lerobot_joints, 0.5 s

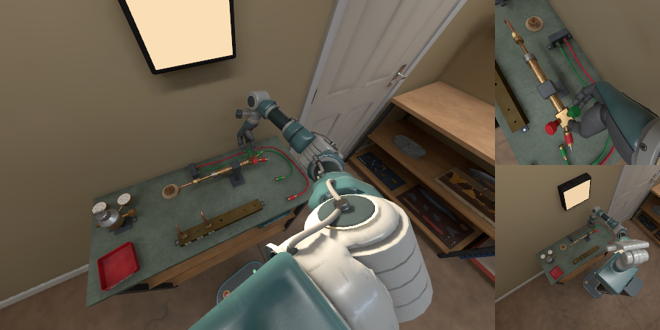R joints 40 44 -27 66 67 -95 -10, 516 -337 161, -61 11 -78, 77 34 -55, 30, tips 15 24 124, 24 69 125, 6 69 126, -10 40 66, -21 39 60. Torso joints 881. Base. Head -35 55. Camera 113 -47 751, 47 -33 -82, -57 -82 0
{"j1.pos": 39.7, "j2.pos": 43.6, "j3.pos": -26.5, "j4.pos": 65.9, "j5.pos": 66.6, "j6.pos": -95.4, "j7.pos": -9.9, "grip.pos": 31, "thumb_x.pos": 15.0, "thumb_y.pos": 24.0, "thumb_z.pos": 124.3, "index_x.pos": 23.7, "index_y.pos": 69.0, "index_z.pos": 125.4, "middle_x.pos": 6.3, "middle_y.pos": 69.2, "middle_z.pos": 125.5, "ring_x.pos": -9.7, "ring_y.pos": 40.2, "ring_z.pos": 65.8, "little_x.pos": -21.0, "little_y.pos": 39.4, "little_z.pos": 59.9, "t1.pos": 880.5, "forward.pos": 0.0, "left.pos": 0.0, "turn_left.pos": 0.0, "pan.pos": -35.1, "tilt.pos": 55.0}

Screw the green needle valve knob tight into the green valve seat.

{"j1.pos": 40.0, "j2.pos": 43.3, "j3.pos": -26.6, "j4.pos": 65.1, "j5.pos": 67.1, "j6.pos": -95.8, "j7.pos": -11.2, "grip.pos": 4, "thumb_x.pos": 15.2, "thumb_y.pos": 32.1, "thumb_z.pos": 124.3, "index_x.pos": 23.7, "index_y.pos": 60.7, "index_z.pos": 125.4, "middle_x.pos": 6.2, "middle_y.pos": 61.3, "middle_z.pos": 125.2, "ring_x.pos": -9.7, "ring_y.pos": 40.1, "ring_z.pos": 65.3, "little_x.pos": -20.8, "little_y.pos": 39.5, "little_z.pos": 60.0, "t1.pos": 880.5, "forward.pos": 0.0, "left.pos": 0.0, "turn_left.pos": 0.0, "pan.pos": -35.0, "tilt.pos": 55.0}
